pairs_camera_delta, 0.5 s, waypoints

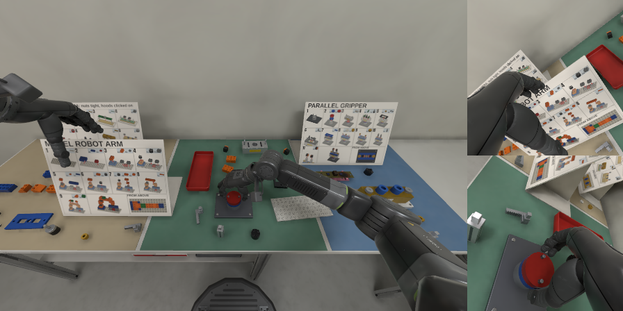R 1 155 634, 0 71 71, -96 -19 19, 65, tips 15 7 125, 24 87 126, 7 86 125, -10 40 63, -22 40 57. L -359 -28 394, 0 71 71, 0 71 -71, 96, tips 15 12 123, 21 -106 124, 4 -106 125, -13 -107 122, -28 -104 102. Base. Head 0 45. Camera 1469, 0 -71 -71

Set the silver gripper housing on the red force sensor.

R: position x=+32 y=-45 z=+2 rotation rx=+0.0 ry=+7.7 rz=+7.8 grip=+8 thumb thumb_x=+0 thumb_y=-4 thumb_z=+0 index index_x=+0 index_y=+4 index_z=+0 middle middle_x=+0 middle_y=+4 middle_z=+0 ring ring_x=+0 ring_y=+0 ring_z=+3 little little_x=+0 little_y=+0 little_z=+2 | L: position x=+0 y=+0 z=+0 | head pan=-0.1 tilt=+0.0
